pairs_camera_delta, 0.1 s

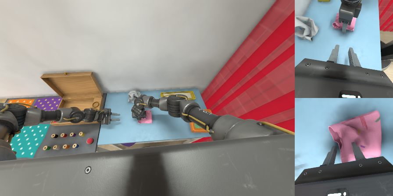R -65 171 869, -1 42 91, 100 -2 1, 48. L -230 153 774, 70 20 68, 8 93 -36, 30. Base. Head -5 57. Camera 838, 0 -54 -84

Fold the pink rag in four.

R: position x=+1 y=+6 z=-3 rotation rx=-0.1 ry=-0.1 rz=+0.1 | L: position x=+0 y=+0 z=+0 | base forward=+0 left=+0 turn_left=+0.0 | head pan=+0.1 tilt=+0.0
